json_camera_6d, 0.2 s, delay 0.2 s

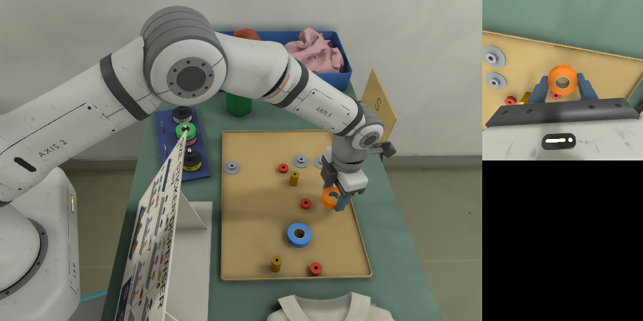R 219 84 823, -1 66 75, 28 72 -63, 52. Base. Camera 720, 1 -66 -75
{"arm": {"position": [0.219, 0.084, 0.823], "rotation": [0.960, -0.204, 0.194, 0.281, 0.722, -0.632], "gripper": 0.052}, "base": [0.000, 0.000, 0.000]}

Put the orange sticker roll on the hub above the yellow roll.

{"arm": {"position": [0.136, 0.023, 0.838], "rotation": [0.956, -0.214, 0.200, 0.293, 0.718, -0.631], "gripper": 0.048}, "base": [0.000, 0.000, 0.000]}
